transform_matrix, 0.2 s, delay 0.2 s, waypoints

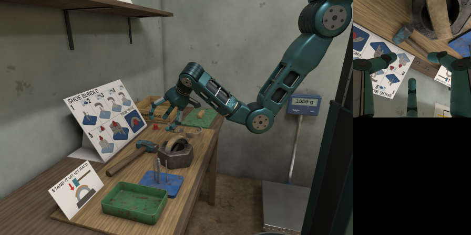R 570 -101 182, 55 -11 -83, 21 98 1, 68, tips 0 -42 152, 37 21 152, -37 21 152. Base. Camera 483 731 501, 3 -94 -35, -100 -3 -2
matrix: -0.806 0.215 0.551 0.570 0.182 0.977 -0.113 -0.101 -0.563 0.009 -0.827 0.182; gripper: 0.068; thumb: 0.000 -0.042 0.152; index: 0.037 0.021 0.152; middle: -0.037 0.021 0.152
base: 0.000 0.000 0.000

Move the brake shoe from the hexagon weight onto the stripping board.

matrix: -0.900 -0.074 0.429 0.548 -0.108 0.993 -0.054 -0.091 -0.422 -0.094 -0.902 0.185; thumb: 0.000 -0.041 0.152
base: 0.001 0.000 0.000
